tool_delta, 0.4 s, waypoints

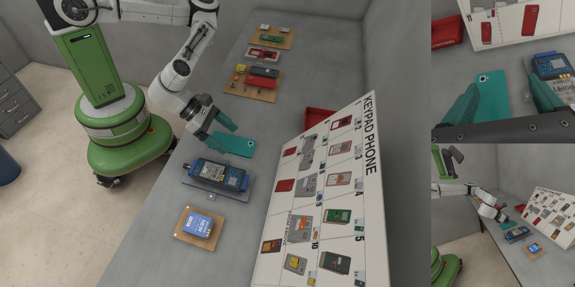R 24 548 457, 75 60 -27, -34 0 -94, 80. Base. Camera 618, -2 78 62, 100 2 0

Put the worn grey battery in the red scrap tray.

R496587494500492500486 B500500500
